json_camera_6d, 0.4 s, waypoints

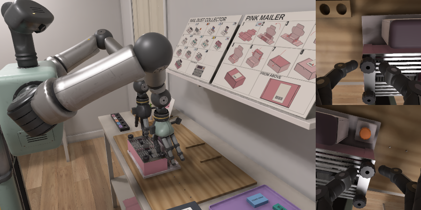R 20 193 999, 4 94 33, 64 23 -74, 33, tips 0 -27 145, 23 89 140, 0 24 147, -23 88 140. L -63 131 1190, 5 94 33, 29 30 -91, 33, tips 0 26 145, 23 -89 140, 0 -25 147, -23 -91 138. Base. Camera 614, -4 -95 -32
{"right": {"position": [0.020, 0.193, 0.999], "rotation": [0.770, -0.239, 0.591, 0.636, 0.230, -0.736], "gripper": 0.033, "thumb": [0.000, -0.027, 0.145], "index": [0.023, 0.089, 0.140], "middle": [0.000, 0.024, 0.147], "ring": [-0.023, 0.088, 0.140]}, "left": {"position": [-0.063, 0.131, 1.190], "rotation": [0.957, -0.137, 0.257, 0.288, 0.299, -0.910], "gripper": 0.033, "thumb": [0.000, 0.026, 0.145], "index": [0.023, -0.089, 0.140], "middle": [0.000, -0.025, 0.147], "ring": [-0.023, -0.091, 0.138]}, "base": [0.000, 0.000, 0.000]}

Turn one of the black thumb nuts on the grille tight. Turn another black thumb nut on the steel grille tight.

{"right": {"position": [0.020, 0.192, 0.999], "rotation": [0.140, -0.334, 0.932, 0.989, 0.010, -0.144], "gripper": 0.033, "thumb": [0.000, -0.026, 0.145], "index": [0.023, 0.100, 0.132], "middle": [0.000, 0.024, 0.147], "ring": [-0.023, 0.101, 0.130]}, "left": {"position": [-0.064, 0.132, 1.189], "rotation": [0.512, -0.302, 0.804, 0.858, 0.133, -0.497], "gripper": 0.033, "thumb": [0.000, 0.026, 0.145], "index": [0.023, -0.102, 0.130], "middle": [0.000, -0.024, 0.147], "ring": [-0.023, -0.101, 0.130]}, "base": [0.000, 0.000, 0.000]}
